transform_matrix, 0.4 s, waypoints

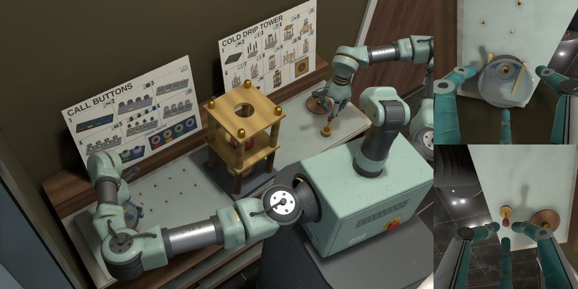R 434 -246 139, 0 0 -100, 84 -54 0, 25, tips 0 -21 146, 18 10 147, -18 10 146. L 361 558 122, 0 0 -100, -57 -82 0, 114, tips 0 65 147, 56 -32 147, -56 -33 147. Base. Camera -392 571 1345, 56 -25 -79, -41 -91 0
right matrix: 0.539 0.842 -0.004 0.434 0.842 -0.539 -0.001 -0.246 -0.003 -0.003 -1.000 0.139; gripper: 0.025; thumb: 0.000 -0.021 0.146; index: 0.018 0.010 0.147; middle: -0.018 0.010 0.146
left matrix: 0.822 -0.570 -0.003 0.361 -0.570 -0.822 -0.002 0.558 -0.001 0.003 -1.000 0.122; gripper: 0.114; thumb: 0.000 0.065 0.147; index: 0.056 -0.032 0.147; middle: -0.056 -0.033 0.147
base: 0.000 0.000 0.000

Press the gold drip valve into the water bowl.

right thumb: 0.000 -0.021 0.147; index: 0.017 0.010 0.146; middle: -0.018 0.011 0.147
left matrix: 0.822 -0.570 0.000 0.360 -0.570 -0.822 -0.002 0.557 0.001 0.002 -1.000 0.109; index: 0.057 -0.032 0.147
